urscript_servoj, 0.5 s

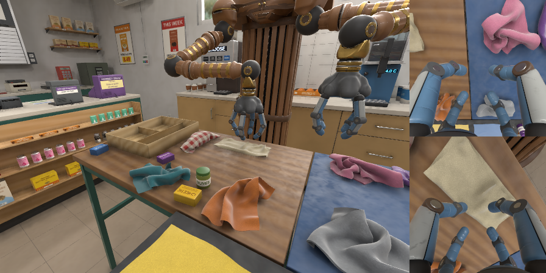R joints 17 65 -101 111 63 -89 5, 468 100 89, 0 1 -100, -4 100 1, 66, tips 0 -43 179, 43 0 179, 0 43 179, -42 0 179. L joints 78 87 -104 120 80 -79 -2, 540 426 189, 0 0 -100, -71 71 0, 70, tips 0 45 179, 45 0 179, 0 -45 179, -44 0 179. Torso joints 435. Base. Camera 1256 401 391, -77 -53 -36, -56 83 -2
servoj([0.2928, 1.1345, -1.7637, 1.9395, 1.0918, -1.5524, 0.0819]) # right
rq_move(169) # right
set_thumb([0.000, -0.043, 0.179]) # right
set_index([0.043, 0.000, 0.179]) # right
set_middle([0.000, 0.043, 0.179]) # right
set_ring([-0.042, 0.000, 0.179]) # right
servoj([1.3627, 1.5229, -1.8231, 2.0910, 1.3971, -1.3729, -0.0364]) # left
rq_move(164) # left
set_thumb([0.000, 0.045, 0.179]) # left
set_index([0.045, 0.000, 0.179]) # left
set_middle([0.000, -0.045, 0.179]) # left
set_ring([-0.044, 0.000, 0.179]) # left
set_torso([0.435])
set_base([0.000, 0.000, 0.0000])

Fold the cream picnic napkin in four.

servoj([0.3424, 1.0851, -1.7325, 1.9421, 1.0553, -1.6030, 0.3348]) # right
set_index([0.042, 0.000, 0.179]) # right
set_middle([0.000, 0.042, 0.179]) # right
set_index([0.044, 0.000, 0.179]) # left
set_middle([0.000, -0.044, 0.179]) # left
set_base([0.000, 0.000, 0.0001])
